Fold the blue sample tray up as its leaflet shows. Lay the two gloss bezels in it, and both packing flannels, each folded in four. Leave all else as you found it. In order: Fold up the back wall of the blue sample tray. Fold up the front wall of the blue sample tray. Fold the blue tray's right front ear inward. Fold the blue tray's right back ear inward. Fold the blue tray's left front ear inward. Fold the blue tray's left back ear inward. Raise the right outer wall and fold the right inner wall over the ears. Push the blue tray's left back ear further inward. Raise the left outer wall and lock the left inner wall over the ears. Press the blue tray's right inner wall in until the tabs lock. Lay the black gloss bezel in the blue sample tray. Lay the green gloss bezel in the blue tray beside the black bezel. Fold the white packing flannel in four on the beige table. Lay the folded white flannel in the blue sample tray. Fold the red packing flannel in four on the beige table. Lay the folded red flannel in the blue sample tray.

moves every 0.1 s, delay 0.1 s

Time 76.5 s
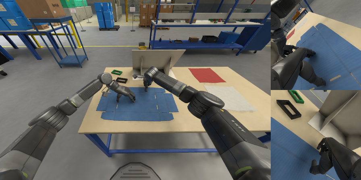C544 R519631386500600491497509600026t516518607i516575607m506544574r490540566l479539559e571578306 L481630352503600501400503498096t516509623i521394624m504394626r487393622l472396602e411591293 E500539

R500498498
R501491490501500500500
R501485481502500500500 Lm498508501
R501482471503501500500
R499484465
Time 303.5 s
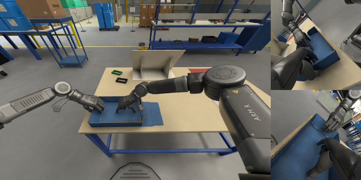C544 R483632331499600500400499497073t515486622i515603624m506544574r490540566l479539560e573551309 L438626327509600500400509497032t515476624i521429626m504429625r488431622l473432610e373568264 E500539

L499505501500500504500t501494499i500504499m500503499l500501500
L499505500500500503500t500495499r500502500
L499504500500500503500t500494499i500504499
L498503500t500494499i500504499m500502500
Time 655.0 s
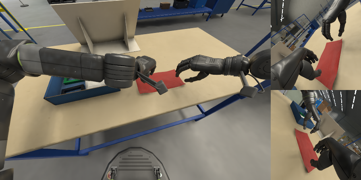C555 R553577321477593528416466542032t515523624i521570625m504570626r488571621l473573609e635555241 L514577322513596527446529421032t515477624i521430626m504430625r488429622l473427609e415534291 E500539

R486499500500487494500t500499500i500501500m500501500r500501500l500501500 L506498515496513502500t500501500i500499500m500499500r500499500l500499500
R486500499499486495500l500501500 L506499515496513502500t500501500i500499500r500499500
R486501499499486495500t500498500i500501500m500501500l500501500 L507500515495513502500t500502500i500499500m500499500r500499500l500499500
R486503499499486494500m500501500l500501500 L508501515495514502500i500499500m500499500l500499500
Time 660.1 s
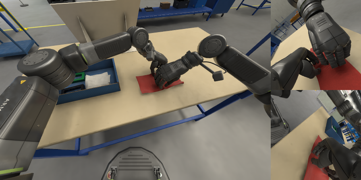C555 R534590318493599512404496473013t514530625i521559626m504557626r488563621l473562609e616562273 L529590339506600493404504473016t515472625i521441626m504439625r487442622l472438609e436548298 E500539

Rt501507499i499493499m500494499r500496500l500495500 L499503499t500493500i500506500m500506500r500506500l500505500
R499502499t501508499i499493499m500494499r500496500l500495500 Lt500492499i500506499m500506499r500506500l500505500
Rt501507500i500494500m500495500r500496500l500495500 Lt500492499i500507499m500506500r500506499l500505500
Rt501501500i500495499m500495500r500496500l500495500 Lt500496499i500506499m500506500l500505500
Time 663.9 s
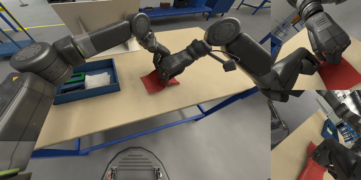C555 R534580318492599512404496473000t512537625i523548625m502549626r488547621l473549609e615558275 L529580339506600493404504473000t516461625i523449626m504452625r487453621l473451609e437543297 E500539

hold
hold
R499493499 L499493499
R499487499 L499487499
R498480499501500500500 L498480499
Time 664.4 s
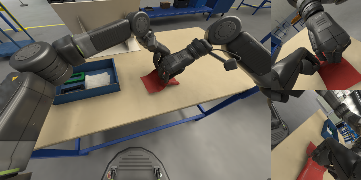C555 R534579318492599512404496473000t512537625i523548625m502549626r488547621l473549609e615558275 L529579339506600493404504473000t516461625i523449626m504452625r487453621l473451609e437543297 E500539

R497478499 L497478499e503487499
R497477500 L497476500
R497477500 L497476500
R496477501e493487507 L496477501
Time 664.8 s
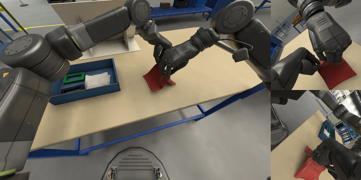C555 R533571318492599513404496473000t512537625i523548625m502549626r488547621l473549609e613555276 L529571339506600493404504473000t516461625i523449626m504452625r487453621l473451609e437538297 E500539

R494477501500499499500e492486508 L494477501500499499500
R492477502 L492477501
R490478502500499499500 L489478502501499499500
R489479503501499498500 L488479503501499499500
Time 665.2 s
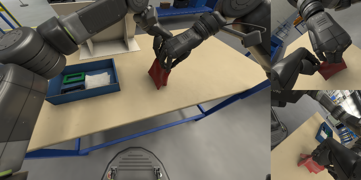C555 R531562319493599513404497472000t512537625i523548625m502549626r488547621l473549609e610550279 L527563340507600493404505472000t516461625i523449626m504452625r487453621l473451609e437535296 E500539

R488481503 L487481504501499498500
R486484504501499498500 L485484504500499498500
R484486505 L483486504500499498500
R481487506500499498500 L480487505
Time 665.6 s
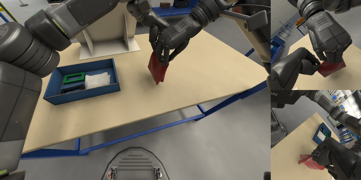C555 R527556321495599513404499471000t512537625i523548625m502549626r488547621l473549609e605546283 L522556342509599494405507471000t516461625i523449626m504452625r487453621l473451609e435532296 E500539

R480489506500499498500 L479489506501499498500
R481492505501499498500 L482492505e489498498
R485495504 L485494504
R492497502
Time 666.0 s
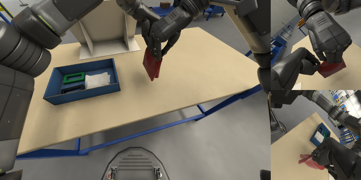C555 R520552323497599514405501470000t512537625i523548625m502549626r488547621l473549609e598542288 L515552344511599495405509470000t516461625i523449626m504452625r487453621l473451609e430532294 E500539

L496498500
hold
hold
hold
hold
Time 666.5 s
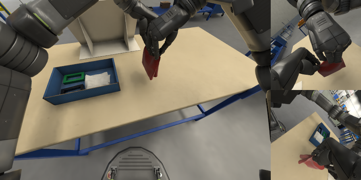C555 R519552323497599514405502470000t512537625i523548625m502549626r488547621l473549609e596541289 L514552344511599495405509470000t516461625i523449626m504452625r487453621l473451609e429531294 E500539

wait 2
R494499499 L494499499500500499500
R487499500500499499500e490495505 L487499500
R480499500 L480499501500499498500
R477498500500499498500 L477499501500499498500
R477499500501500498500 L476499500500499498500
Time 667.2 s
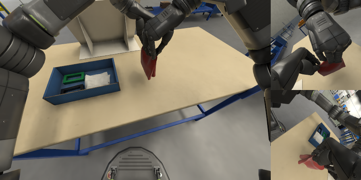C555 R515552324498599514405502469000t512537625i523548625m502549626r488547621l473549609e593540290 L510552344512599495405510470000t516461625i523449626m504452625r487453621l473451609e425532293 E500539

R477499500501500498500 L477499499501500498500
R477499499501500498500 L477499498501500498500
R477499498 L477499498e482504494
R477499497501500498500 L477499497500500498500e482503494
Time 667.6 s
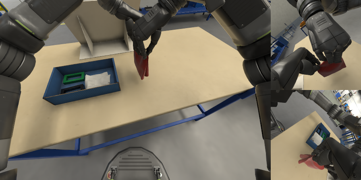C555 R507552324500599515405505469000t512537625i523548625m502549626r488547621l473549609e587538293 L501552345515599496406513469000t516461625i523449626m504452625r487453621l473451609e418535292 E500539

R478500497 L477499497500500498500
R478500496501499498500 L477500496500500498500
R478500496501499498500 L478500496501500498500
R478500495501499497500 L478501495501500497500
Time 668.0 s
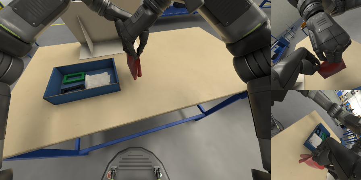C555 R498552323503599515405507468000t512537625i523548625m502549626r488547621l473549609e580536295 L493552344518598496406516469000t516461625i523449626m504452625r487453621l473451609e410536289 E500539

R478501495e482493503 L478502495
R478502495501500498500 L478502495500499497500
R478502495501500498500 L478502495
R478502494501500497500 L478502495501500498500
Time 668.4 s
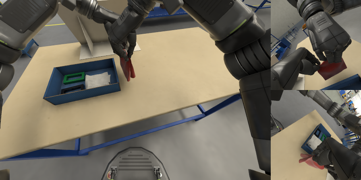C555 R490553322506598516406511468000t512537625i523548625m502549626r488547621l473549609e573534296 L484553342521598497407519469000t516461625i523449626m504452625r487453621l473451609e403539285 E500539

R479502495 L479502495501500498500
R479503494501500498500 L479503494501500497500
R479504495501500498500 L479504494500500497500e483507488
R479504494501500497500 L479504494
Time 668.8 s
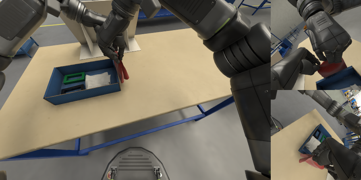C555 R482554320509598517406514468000t512537625i523548625m502549626r488547621l473549609e565532297 L476555341524597498408523468000t516461625i523449626m504452625r487453621l473451609e396543281 E500539

R480505494 L479505495500500498500
R480505494501500498500 L480506495501500498500
R481506495501500498500 L480506495501500497500
R480507494501500498500 L481506494
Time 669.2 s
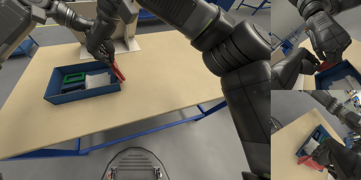C555 R474557318512598518407518468000t512537625i523548625m502549626r488547621l473549609e558532298 L468557339527596499409526469000t516461625i523449626m504452625r487453621l473451609e390546276 E500539

R481508494501500498500e480497499 L481507494501500498500
R481509494501500498500e482491497 L481508494501500498500
R481508495501500498500e483487495 L481509495501500497500
R481509494500500498500e482489495 L481510494
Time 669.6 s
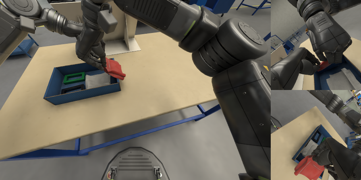C555 R466560316516597519408521468000t512537625i523548625m502549626r488547621l473549609e550530297 L460560337531595500409529469000t516461624i523449626m504452625r487453621l473451609e385549271 E500539

R483509494500500498500e482490495 L483510495500500498500
R490507496 L489506496
R496502498501500500500
hold
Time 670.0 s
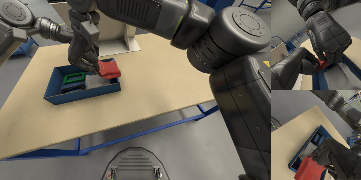C555 R459564315518596519408524468000t512537625i523548625m502549626r488547621l473549609e545526295 L454564335533594501411532469000t516461624i523449626m504452625r487453621l473451609e381552267 E500539

hold
hold
hold
hold
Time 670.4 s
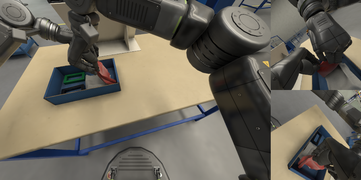C555 R459564315518596520408524468000t512537625i523548625m502549626r488547621l473549609e545526295 L454564335533594501410532469000t516461624i523449626m504452625r487453621l473451609e381552266 E500539

R502498499 L502498499
R503498499
hold
L502499499
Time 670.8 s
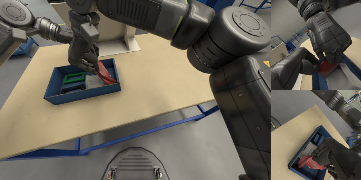C555 R460564315518596520408524468000t512537625i523548625m502549626r488547621l473549609e545526295 L454564335533594501410532469000t516461624i523449626m504452625r487453621l473451609e381552267 E500539

hold
hold
R501495499499500501500 L501494499500501501500
R502490499498500502500e500493498 L502490499499501503500
R503485499497501502500e501488496 L503485500498501504500
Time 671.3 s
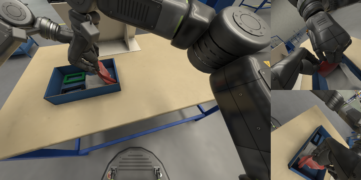C555 R460563315517597519408523468000t512537625i523548625m502549626r488547621l473549609e545526295 L454563335533595500410531470000t516461624i523449626m504452625r487453621l473451609e381552267 E500539

R504483500498501503500e502483495 L505484500498501504500
R504482500498501503500e504487495 L505483500498501503500
R505482501497501504500e504490497 L506484500497501503500
R507482502496501504500e504494498 L507484502496501504500e513486512
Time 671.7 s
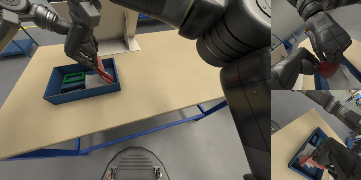C555 R461557315514598516407519469000t512537625i523548625m502549626r488547621l473549609e547520293 L455557336528596497408526470000t516461625i523449626m504452625r487453621l473451609e384548270 E500539

R509484503496501504500 L510486503496501504500e514486512
R511487503497501503500 L512488504497501504500
R513493502497501503500 L513493502498501503500
R512498502 L512498502
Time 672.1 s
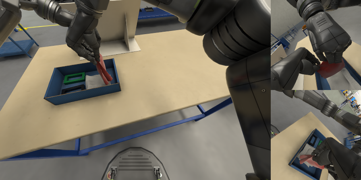C555 R463552316510599511406513469000t512537625i523548625m502549627r488547621l473549609e549519293 L458553337523597492407520470000t516461625i523449626m504452625r487453621l473451609e389543275 E500539

R510499502499500502500 L510500501499500502500
R506499500500500501500 L506500500
R503499499 L503499499
hold
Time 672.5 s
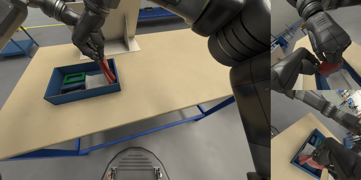C555 R466552317508599509405510469000t512537625i523548625m502549627r488547621l473549609e553520294 L461553338521597490406517470000t516461624i523449626m504452625r487453621l473451609e392542277 E500539

hold
hold
hold
hold
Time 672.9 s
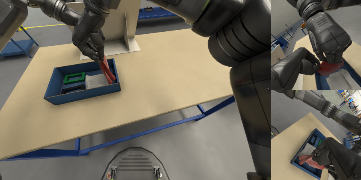C555 R466552317508599509405510469000t512537625i523548625m502549627r488547621l473549609e554520294 L461553338521597490406518470000t516461624i523449626m504452625r487453621l473451609e392542277 E500539

L502499499
hold
hold
hold
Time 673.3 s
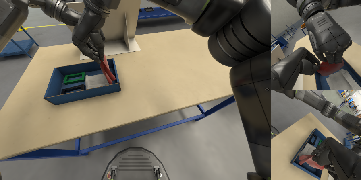C555 R466552317508599509405510469000t512537625i523548625m502549627r488547621l473549609e553520294 L461553338521597490406518470000t516461624i523449626m504452625r487453621l473451609e392542278 E500539

hold
hold
hold
hold
R500503499 L499503498501500499500
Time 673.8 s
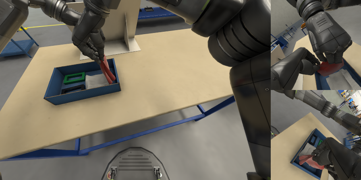C555 R466552317508599509405510469000t512537625i523548625m502549627r488547621l473549609e553520294 L461553338521597490406518470000t516461624i523449626m504452625r487453621l473451609e392542278 E500539

R499507498501500499500 L497507498501500498500
R496511497501500498500 L495511497501500497500
R494511497501500497500 L493511497501500497500
R492510496501500497500 L492510496501500497500
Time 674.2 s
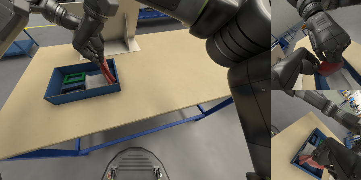C555 R465555317510599510406512470000t512537625i523548625m502549627r488547621l473549609e553521294 L460557338524597491407521470000t516461625i523449626m504452625r487453621l473451609e390544276 E500539

R490508496501500497500 L490508496501500497500
R488507495501500497500 L488506496501500497500
R486506496501500497500 L486505496501500497500
R486506495501500497500 L486505495501500497500
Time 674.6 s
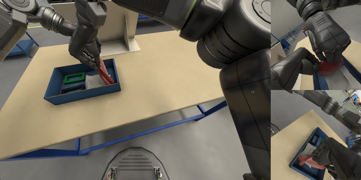C555 R461559316514598511406517470000t512537625i523548625m502549627r488547621l473549609e548522294 L456560336528596493408525470000t516461624i523449626m504452625r487453621l473451609e386548273 E500539

R486505495502500498500 L486505495501500497500
R487505495502500498500 L487506495501500497500
R487505496502500498500e481498496 L487505496501500498500
R487506496502500498500 L487506496501500498500
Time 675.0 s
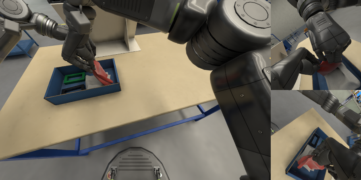C555 R456561314517598513407520470000t512537625i523548625m502549627r488547621l473549609e542522293 L450563335532595494409529471000t516461624i523449626m504452625r487453621l473451609e383551269 E500539

R487507495502500498500 L487506496502500498500
R488508495501500498500 L488507495502500498500
R489508496501500498500 L488507495
R489509496 L489508496501499498500
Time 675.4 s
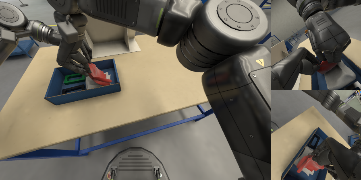C555 R450565313520597515407524470000t512537625i523548625m502549627r488547621l473549609e536522292 L445566334534594496410532471000t516461624i523449626m504452625r487453621l473451609e380554265 E500539

R489509496502500499500 L489509496
R490511495502499499500 L490510496501500499500
R491510496502499499500 L490509496501500499500
R492511496 L492510496502500499500e494502491
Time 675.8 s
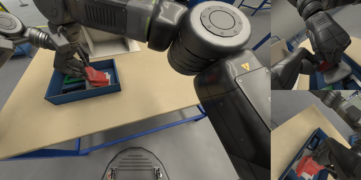C555 R446569312522596517408526470000t512537625i523548625m502549626r488547621l473549609e531524291 L441570333536593498410534471000t516461624i523449626m504452625r487453621l473451609e377556261 E500539

R493511496501500500500 L493510496
R494513496502500500500 L493511497502500500500
R495513496e494504499 L494512497
R495514497502499500500e494505499 L495513497501499501500
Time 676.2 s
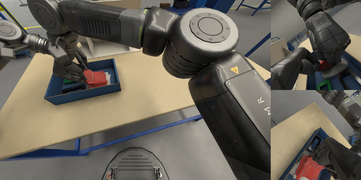C555 R443574311522596519408527471000t512537625i523548625m502549626r488547621l473549609e528526290 L438574332537593500411535472000t516461624i523449626m504452625r487453621l473451609e375556257 E500539

R496513497e494506500 L495513497501499501500
R497512497e495506500 L497510497
R499509498501500501500 L498507497501500500500
R500504498 L500503498
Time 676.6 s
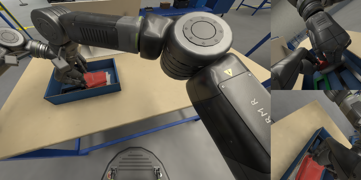C555 R441579310522595520409527470000t512537625i523548625m502549626r488547621l473549609e527527290 L436579331536593501411535471000t516461624i523449626m504452625r487453621l473451609e374558255 E500539

hold
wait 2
R500498499 L500499499i496518492
Rt505522491i498493497m503495496r499505501l499504500 L499498499t502481491i497510495m500500498r500495501l499496501
R499498498t504504497i499507500m502508499r499510501l498513501 L498497498t500499498i499496499m500489500r499485501l498487501
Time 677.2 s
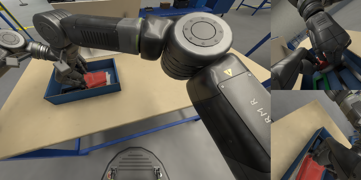C555 R441580310521595521408527470000t512537625i523548625m502549626r488547621l473549609e527527290 L436580331536593501411535471000t515460624i523449626m504452625r487453621l473451609e374558254 E500539

R499497498t503491500i499518502m501514500r499520502l499520501 Lt500511500i499486500m500484501r500483500l499482500
R498497498t503488500i499518500m501514499r500515500l500514500 L499497498t500515501i499483500m500484501r501489499l500487499
Rt502487501i499514499m501511499r501508499l501507499 L499497499t500513501i499488500m500490501r501492500
R499498498t500495500i499505499m501505499r501503499l501502499 L498497499t500505500i500496499m500496500r500496500l501496500
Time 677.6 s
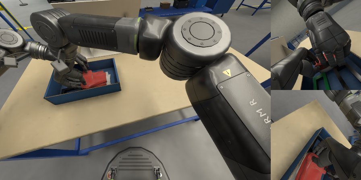C555 R440579310521595521408527470016t515532624i522563626m504562626r487565623l472567610e526527290 L435579330536593501411535471017t515468624i521436626m504437625r487437622l472434610e373558254 E500539

R499496498i500499500m500501500r501501499 L499497498t500501500i500501500
R499490498500500501500i500499500m500500501r500502500l500502500 L499495498500499501500i500501500
R500482499499501502500t500499500i500501500m500501500r500502500l500502500 L499492498500498502500
R503475500499502503500 L499490498500497502500
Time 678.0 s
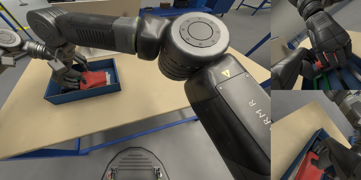C555 R439578309521596521408527470025t515526624i521567625m504567625r488567622l472569609e525527289 L434578330536593501411535471026t515474624i521433625m504433625r487433622l472431610e373558253 E500539

R505472500499502504500t500498500i500502500m500502500r500502500l500502500 L499489498500496502500
R509471500499501504500 L498489498499496502500
R513472501499501504500t500498500i500502500m500502500r500502500l500502500 L498489498499496503500
R518475503498502504500e518490503 L498489498499496503500
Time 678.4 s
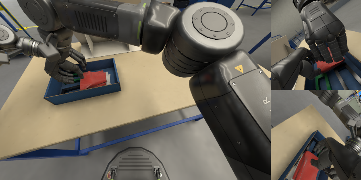C555 R440568310517597519407522472029t515525624i521569625m504569625r488570622l472572609e528523290 L433575330533594503411532467025t515474624i521433625m504433625r487433622l473430610e372556252 E500539

R522479503498502504500t500498500i500502500m500502500r500502500l500502500e524489503 L497489498500496503500
R525482504499502504500r500501500e526493505 L497489497500496502500
R527484504499502504500t500498500i500502500m500502500r500501500l500502500e528497506 L497489497500496502500
R528488505498502504500i500501500r500501500e529500506 L497490497499496502500
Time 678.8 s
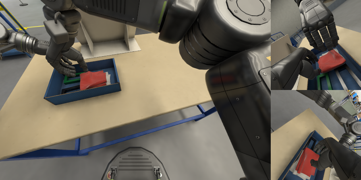C555 R448560311512598517405516474033t515523624i521571625m504571625r488572622l473574609e538519291 L431571329530595504412529462025t515474624i521433625m504433625r487433622l473430610e372554251 E500539

R529490506498502504500t500498500i500502500m500502500r500502500l500502500 L496489498499496503500
R530492505499501504500i500501500l500501500 L495489497499496503500
R530494505499501503500t500498500i500502500m500502500r500502500l500502500 L495490498499496503500
R530495505499502503500i500501500l500501500 L495489498500497502500
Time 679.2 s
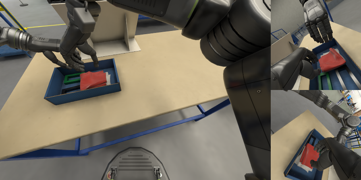C555 R458556314507599515404511476037t514521624i521573625m504573625r488574622l473576609e550520294 L429568329527596504414526457025t515474624i521433625m504433625r487433622l473430610e371553250 E500539

R530496506498502504500t501498500i500502500m500502500r500502500l500502500 L495490497500497502500
R530496506498502504500i500501500r500501500l500501500e531505500 L495491497499496502500
R531497506498501504500 L495491497499496503500
R531498505499502503500 L495490497499496503500
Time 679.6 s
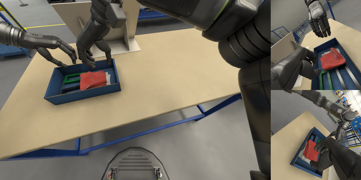C555 R469555316503599512403505478041t515519624i521575625m504575625r487576622l473578609e562522295 L427565328524597504415523453025t515474624i521433625m504433625r487433622l473430610e371551249 E500539

R530499505499502504500 L494491497500496503500
R530499505499502504500 L494492496499496502500
R530500506499501504500 L493493496499496502500
R525500505499501503500e523508496 L494494497499497502500
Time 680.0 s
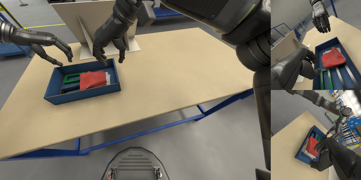C555 R480555319498599511402500480041t515519624i521575625m504575625r487576622l473578609e574525294 L424562327520598505417520448025t515474624i521433625m504433625r487433622l473430610e370550248 E500539

R519500503499501502500e516503496 L496495498500498502500
R510499501
R505499500
hold
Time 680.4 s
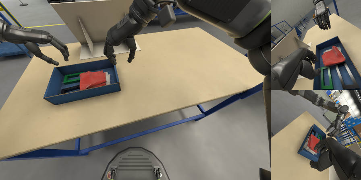C555 R487555321495599510402497481041t515519624i521575625m504575625r487576622l473578609e581526292 L422560327518598504418517445025t515474624i521433625m504433625r487433622l473430610e370549247 E500539

hold
L501499499
hold
Lt515495500i501489501m500495502r500499500
Lt539476492i502465498m500478505r499488502l498496500
